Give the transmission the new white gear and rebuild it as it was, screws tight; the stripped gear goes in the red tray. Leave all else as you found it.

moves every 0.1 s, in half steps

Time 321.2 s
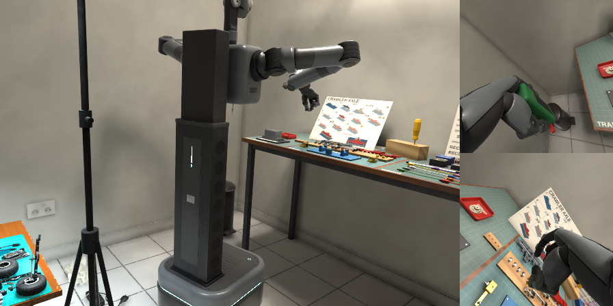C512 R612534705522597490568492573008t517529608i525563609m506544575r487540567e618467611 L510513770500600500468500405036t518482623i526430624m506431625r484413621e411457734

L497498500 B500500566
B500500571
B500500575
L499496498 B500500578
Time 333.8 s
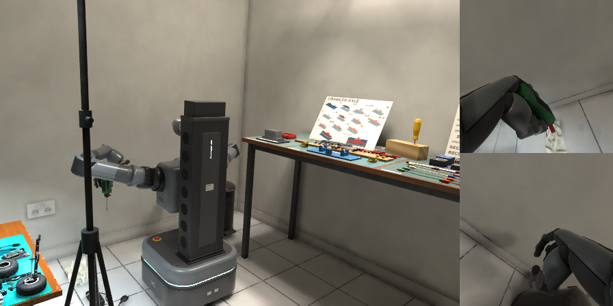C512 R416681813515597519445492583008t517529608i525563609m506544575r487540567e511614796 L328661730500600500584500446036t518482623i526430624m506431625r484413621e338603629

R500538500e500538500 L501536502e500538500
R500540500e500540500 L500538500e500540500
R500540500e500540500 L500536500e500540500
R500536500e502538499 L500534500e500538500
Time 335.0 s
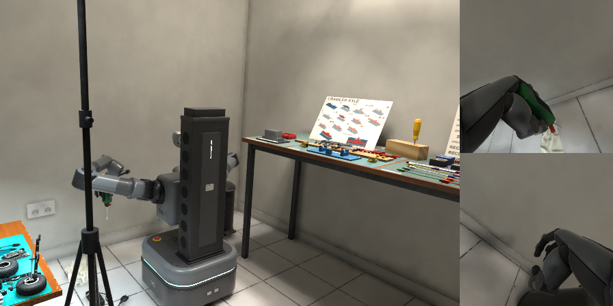C512 R416695814515597519445492583008t517529608i525563609m506544575r487540567e511628796 L328675731500600500584500446036t518482623i526430624m506431625r484413621e338618628

R510518512
R520538528
R529558543
R536568551
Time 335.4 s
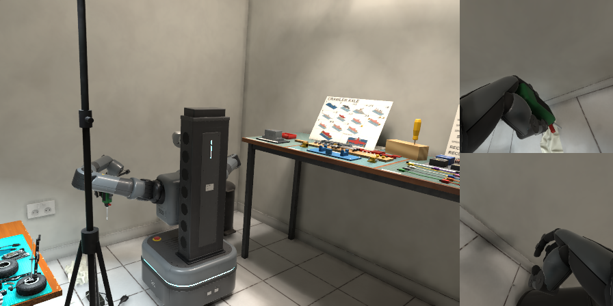C512 R420702819515597519445492583008t517529608i525563609m506544575r487540567e514630795 L328675731500600500584500446036t518482623i526430624m506431625r484413621e338618628

R539574556
R541576557501498502500
R541576557
R539576556e509518498
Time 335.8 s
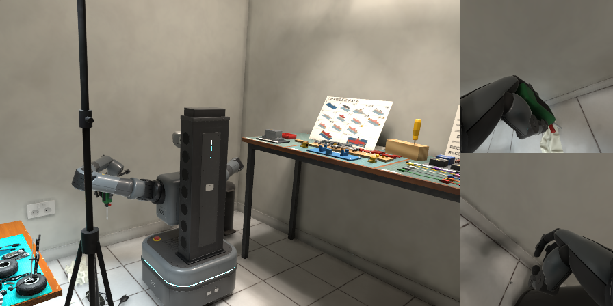C512 R430720832515597519444492583008t517529608i525563609m506544575r487540567e518635794 L328675731500600500584500446036t518482623i526430624m506431625r484413621e338618628

R539574556
R539574556
R537576552
R532574546
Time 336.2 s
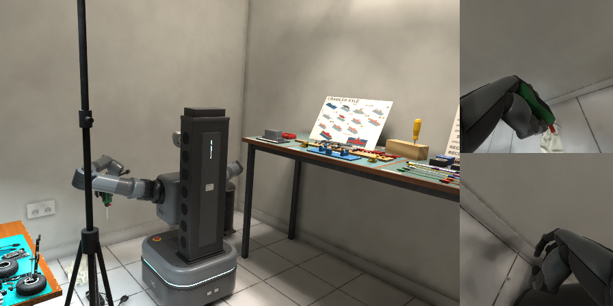C512 R437734843515597519444492583008t517529608i525563609m506544575r487540567e518641794 L328675731500600500584500446036t518482623i526430624m506431625r484413621e338618628

R526570538
R521568529
R517564525e481536505
R515564522
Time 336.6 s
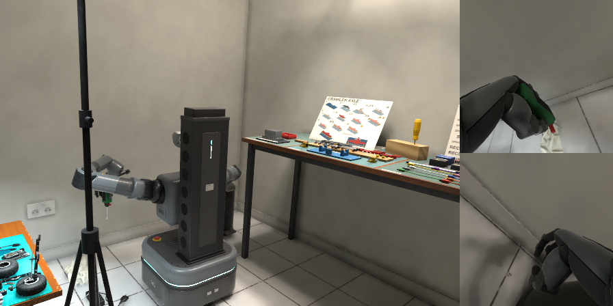C512 R442749850515597519444492583008t517529608i525563609m506544575r487540567e515649794 L328674731500600500584500446036t518482623i526430624m506431625r484413621e338618628

R513562520
R512562518
R510550515
R509538511
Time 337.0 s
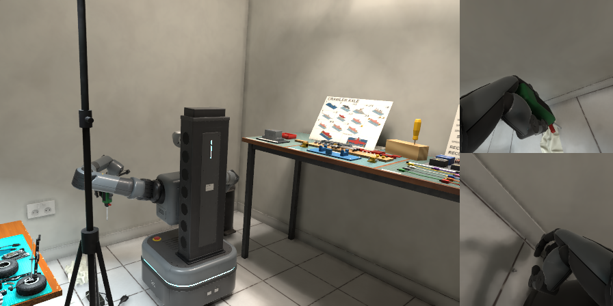C512 R445763854515597519444492583008t517529608i525563609m506544575r487540567e512658794 L328675731500600500584500446036t518482623i526430624m506431625r484413621e338618628

R503520507
hold
hold
hold
R502516499500498500500
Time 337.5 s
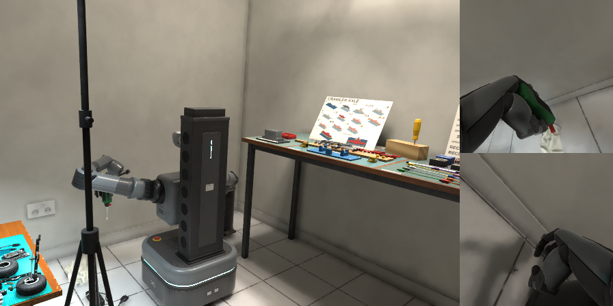C512 R445764854515597520444492583008t517529608i525563609m506544575r487540567e511660794 L328675731500600500584500446036t518482623i526430624m506431625r484413621e338618628

R500534500500496500500
R500544500500494500500e485530497
R498542501
R500540500500496500500
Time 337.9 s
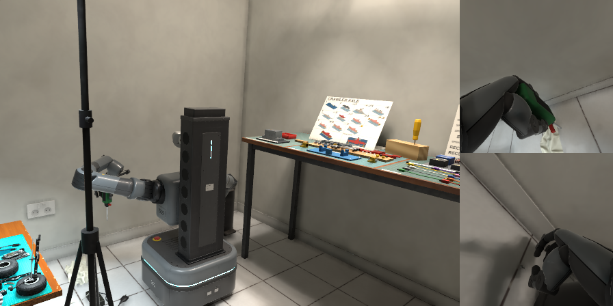C512 R445773855515597520441492581008t517529608i525563609m506544575r487540567e509666793 L328675731500600500584500446036t518482623i526430624m506431625r484413621e338618628

R500538500500496500500
R500524500
R502508499500498500500
R501498502
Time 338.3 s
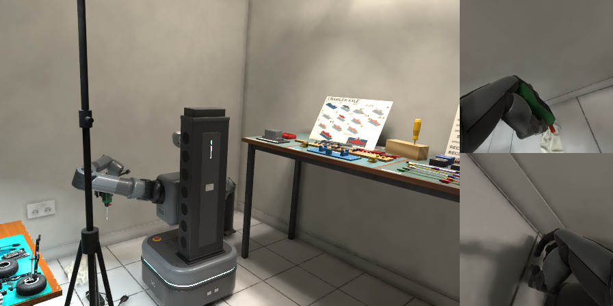C512 R445778854514597520440492579008t517529608i525563609m506544575r487540567e507670792 L328675731500600500584500446036t518482623i526430624m506431625r484413621e338618628

hold
hold
R498504501
R498510501
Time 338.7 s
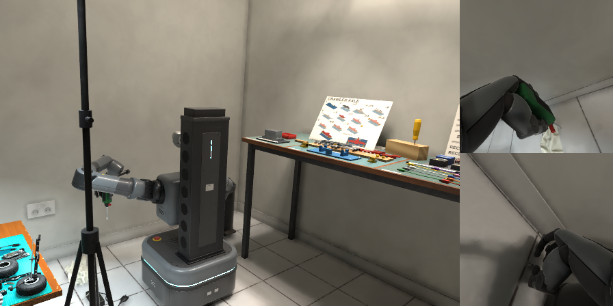C512 R445779855514597520440492579008t517529608i525563609m506544575r487540567e507671791 L328675731500600500584500446036t518482623i526430624m506431625r484413621e338618628

R500514500501498502500
R500514500
R500512500
R498510501
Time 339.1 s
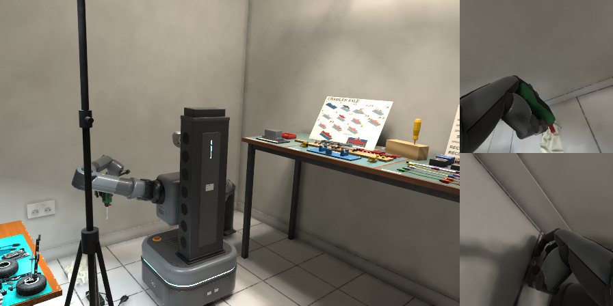C512 R445781855513597521439491579008t517529608i525563609m506544575r487540567e506674790 L328675731500600500584500446036t518482623i526430624m506431625r484413621e338618628

R500508500
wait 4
R500502497
hold
Rt501499501
Rt501498501
Rt501502501i500498500
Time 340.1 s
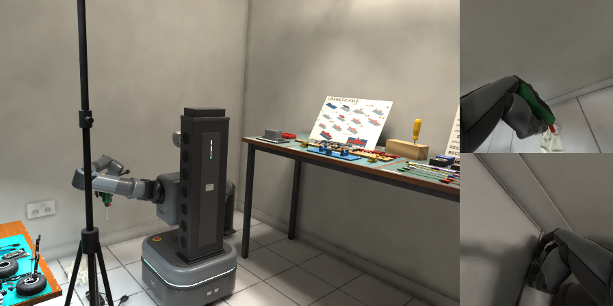C512 R445782855513597521439491579007t517530607i525563609m506544575r487540567e506674790 L328675731500600500584500446036t518482623i526430624m506431625r484413621e338618628

Rt501504500i500495500
hold
Rt500503500i499495500
Ri499495500
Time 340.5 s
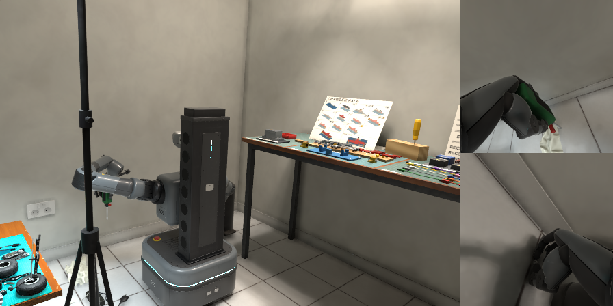C512 R445782855513597521439491579001t517533607i525557609m506544575r487540567e506674790 L328675731500600500584500446036t518482623i526430624m506431625r484413621e338618628

Rt500502500i499495500
Rt500503500i499495500
Rt500499500i500500501
Rt501501499i500499499r500500499
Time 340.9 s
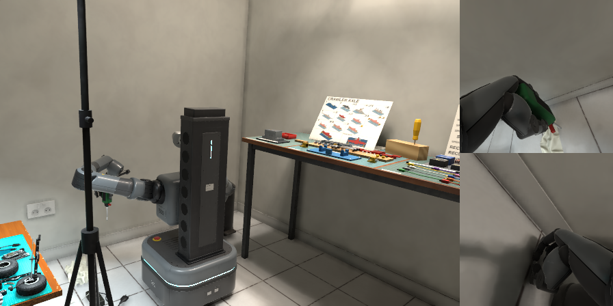C512 R445782855513597521439491579000t517534608i525554609m506544575r487540567e506674790 L328675730500600500584500446036t518482623i526430624m506431625r484413621e338618628

Rt501503498i500498498m500500497r500500497
hold
Rt501504499i500497499m500500497r500500497
Rt501502500i500498500m500500497r500500497
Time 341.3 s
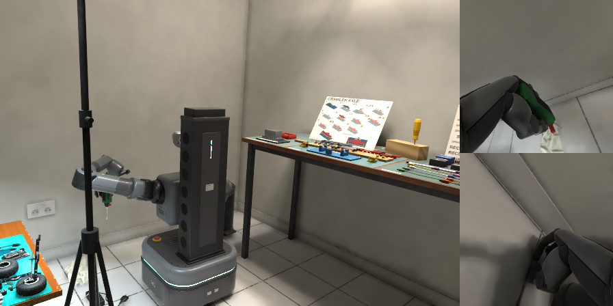C512 R445782855513597521439491579000t517535607i525554608m506544571r487540563e506674790 L328675730500600500584500446036t518482623i526430624m506431625r484413621e338618628

Rm500500497r500500497
Rr500501498
R501500502i500498499
R501494502m500500499
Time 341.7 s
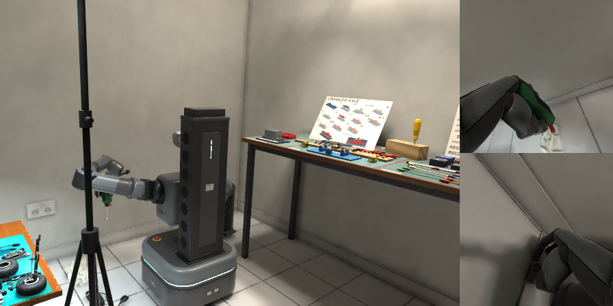C512 R445782855513597521439491579000t517535607i525553608m506544569r487541560e506674790 L328675731500600500584500446036t518482623i526430624m506431625r484413621e338618628

R500486500t501503499i500497499m500500498r500500499
R500480500t500503499
R500480500
R500480500
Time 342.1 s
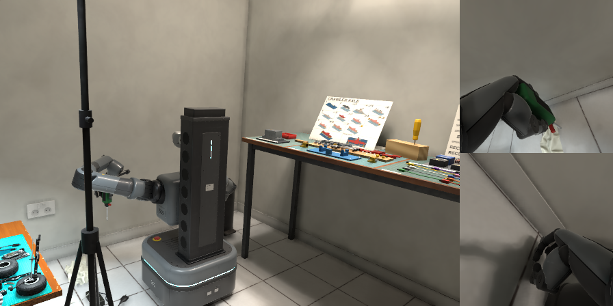C512 R445778854513597521439491579000t517535607i524553609m506544567r487541560e508672791 L328675731500600500584500446036t518482623i526430624m506431625r484413621e338618628

R498482501e501480507
R500488503
hold
hold
R500498500
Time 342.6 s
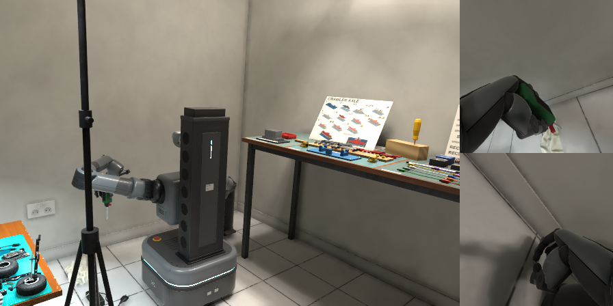C512 R445776855513597521439491579000t517535607i524553609m506544567r487541560e508669792 L328675731500600500584500446036t518482623i526430624m506431625r484413621e338618628

R500496500
R500484500
R498470501
R498454501
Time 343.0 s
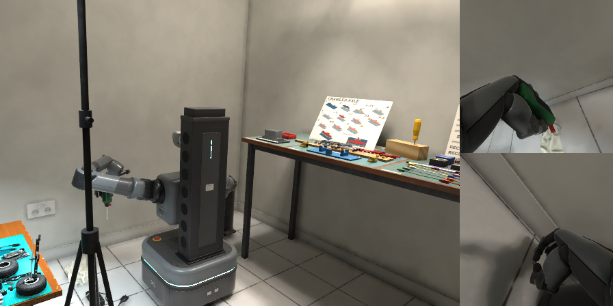C512 R445773855513597521439491579000t517535607i524553609m506544567r487541560e509666792 L328675731500600500584500446036t518482623i526430624m506431625r484413621e338618628

R498442497
R494428492
R490422485e522436508
R487420480e518436506
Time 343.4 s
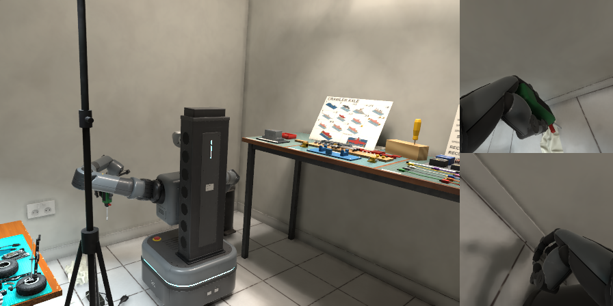C512 R444759853513597521439491579000t517535607i524553609m506544567r487541560e514655794 L328675731500600500584500446036t518482623i526430624m506431625r484413621e338618628

R486418476t501504499i500496498e517442502
R482420471r500501499e519448498
R478422469m500501499e517454496
R474426464e512458498
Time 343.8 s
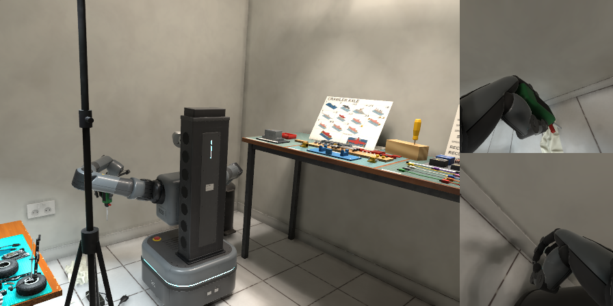C512 R440742847513597521439491579000t516535608i524553609m506544566r487542559e518644794 L328675731500600500584500446036t518482623i526430624m506431625r484413621e338618628

R472426461r500500499e507458497
R469432455
R470436453
R467436452
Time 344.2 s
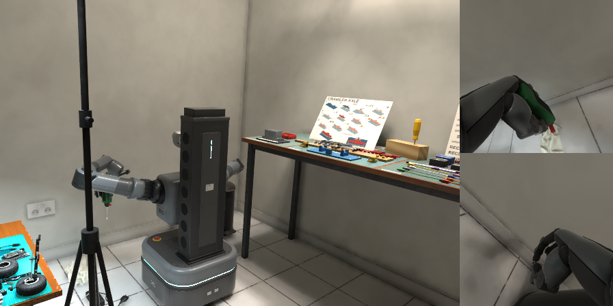C512 R434728839513597521439491579000t516535608i524553609m506545566r487542558e519636793 L328675731500600500584500446036t518482623i526430624m506431625r484413621e338618628

R465434453
R467436452
R468434454
R468434454
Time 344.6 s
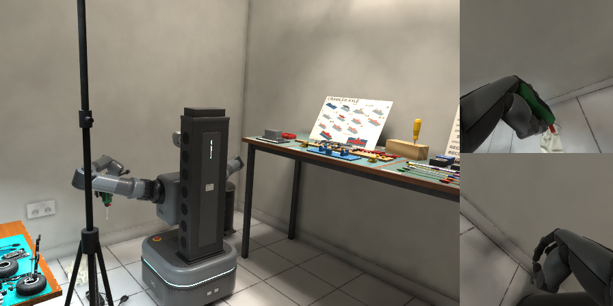C512 R426713828513597521439491579000t516535608i524553609m506545566r487542558e519632793 L328675731500600500584500446036t518482623i526430624m506431625r484413621e338618628

R467434452
R467436452e484476505
R468438454e479474506
R474448462
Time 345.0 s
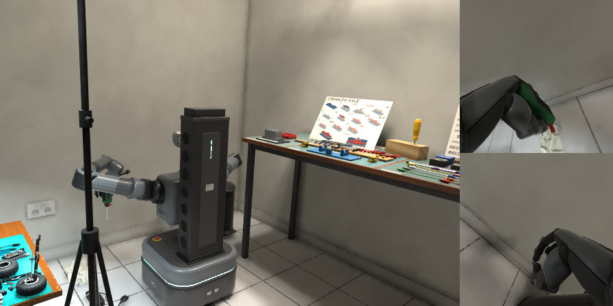C512 R419699818513597521439491579000t516535608i524553609m506545566r487542558e515627794 L328675731500600500584500446036t518482623i526430624m506431625r484413621e338618628

R480460472
R488480484
R496492495
hold
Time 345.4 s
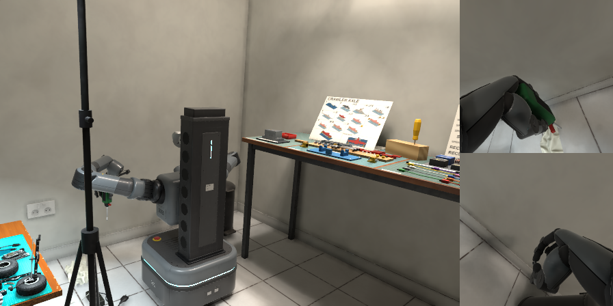C512 R416694814513597521439491579000t516535608i524553609m506545566r487542558e513626795 L328675731500600500584500446036t518482623i526430624m506431625r484413621e338618628

hold
R500500500
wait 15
R500496500 L500494500
R500490500e500488500 L500486500e500492500
R500480500e500480500 L500478500e500482500
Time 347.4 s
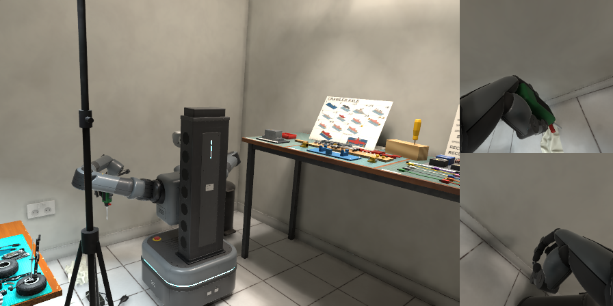C512 R416693814513597521439491579000t516535608i524553609m506545566r487542558e513625794 L328673731500600500584500446036t518482623i526430624m506431625r484413621e338617628

R500474500e500472500 L500472500e500474500
R500468500e500468500 L500468500e500468500
R500460500e500462500 L500460500e500462500
R500454500t502505498m500500499e502458499 L502452499e500458500
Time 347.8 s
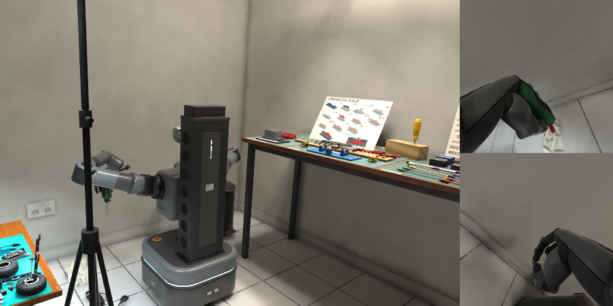C512 R416686814513597521439491579000t516535608i524553609m506545566r487542558e513618794 L328667731500600500584500446036t518482623i526430624m506431625r484413621e338611628

R500450500e503456498 L502446499e502458499
R502454499e502460499 L500452500e500460500
R502458499e502460499 L500456500e500460500
R500462500e500460500 L500462500e500460500
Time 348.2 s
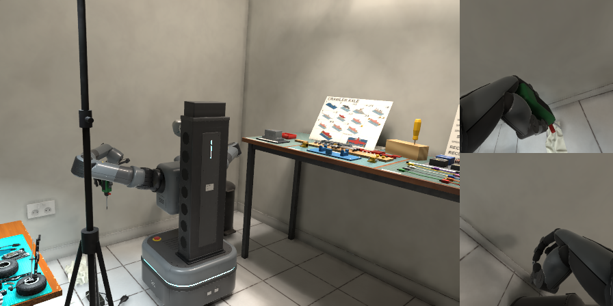C512 R416676814513597521439491579000t517535608i524553609m506545565r487542558e514609794 L328657731500600500584500446036t518482623i526430624m506431625r484413621e338602628

R500462500e500462500 L500460500e500462500
R500464500e500462500 L500460500e500462500
R500464500e500464500 L500462500e500462500
R500464500e500464500 L500462500e500464500
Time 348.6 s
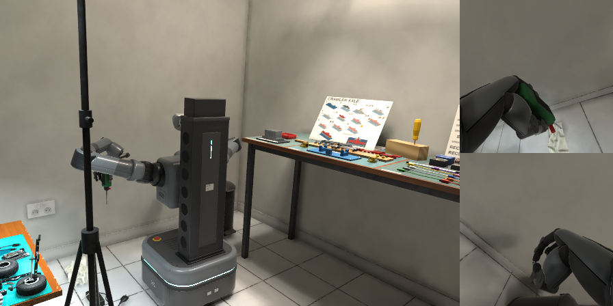C512 R416668814513597521439491579000t517535608i524553609m506545565r487542558e513601794 L328649731500600500584500446036t518482623i526430624m506431625r484413621e338594628

R500464500e500464500 L500460500e500464500
R500462500e500464500 L502460499e500464500
R500460500e500462500 L502460499e500462500
R500462500e500460500 L500460500e500460500
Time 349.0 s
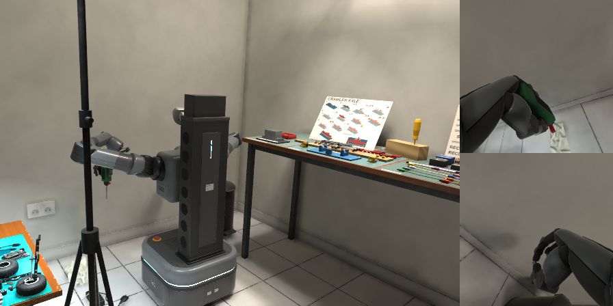C512 R416660814513597521439491579000t517535608i524553609m506545565r487542558e513593794 L328641730500600500584500446036t518482623i526430624m506431625r484413621e338586628

R500462500e500462500 L500458500e500462500
R500460500e500462500 L500458500e500462500
R502460499e500460500 L500460500e500460500
R502460499e500460500 L500458500e500460500
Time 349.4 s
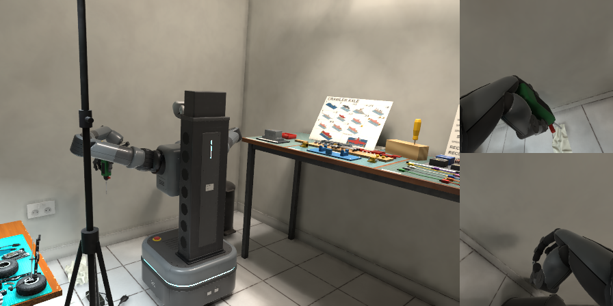C512 R416651814513597521439491579000t517535608i524553609m506545565r487542558e513585794 L328632731500600500584500446036t518482623i526430624m506431625r484413621e338577628

R500460500e500460500 L502458499e500460500
R500460500e500460500 L502458499e500460500
R500460500e500460500 L500458500e500460500
R500460500e500460500 L500458500e500460500
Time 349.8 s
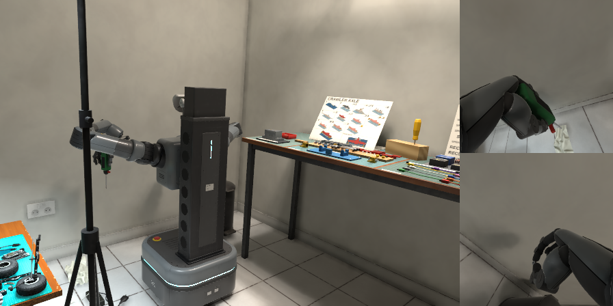C512 R416644814513597521439491579000t517535608i524553609m506545565r487542558e513576794 L328625731500600500584500446036t518482623i526430624m506431625r484413621e338569628

R500460500e500462500 L500460500e500460500
R500462500e500462500 L500460500e500460500
R502462499e500462500 L500460500e500460500
R500460500e500460500 L500456500e500460500
